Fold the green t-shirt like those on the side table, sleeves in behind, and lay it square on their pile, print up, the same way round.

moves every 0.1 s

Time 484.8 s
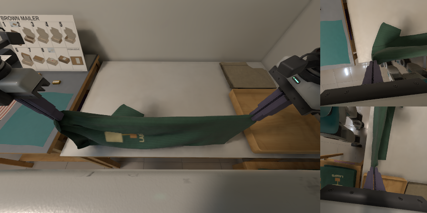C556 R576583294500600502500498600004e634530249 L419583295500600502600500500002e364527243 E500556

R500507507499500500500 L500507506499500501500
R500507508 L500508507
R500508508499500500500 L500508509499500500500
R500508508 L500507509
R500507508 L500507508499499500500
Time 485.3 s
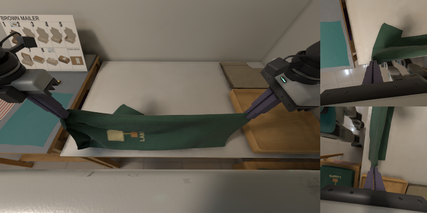C556 R576588299500600499500501600004e633530252 L419588299500600500600500500002e365527247 E500556

R500507509500500500500 L500507508
R500507509499500500500 L500507509499500500500
R500506509 L499506509
R500505509499500500500 L499505509e503497507
R501505509 L500505509499500500500e503496508
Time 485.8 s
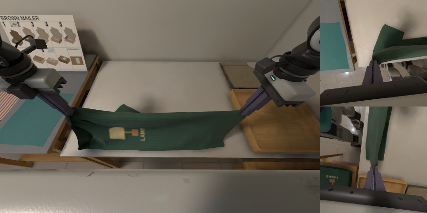C556 R575591303500600498500502600004e632531256 L418591304500600498600500500002e366526251 E500556

R501504510 L500504510e503496508
R500504510499500500500 L500504510499500500500
R499503509 L500503510
R500503509 L500503509499500500500
R500502509499500500500e496496507 L500502509
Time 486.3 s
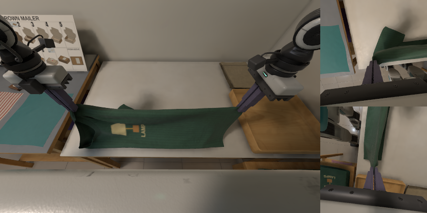C556 R576593309500600496500504600004e630532260 L419594309500600496600500500002e368525256 E500556

R500502509 L500502509
R500501509 L499501509499500500500
R500501509 L499501508
R500501509499500500500 L500501508
R500501508 L500501508
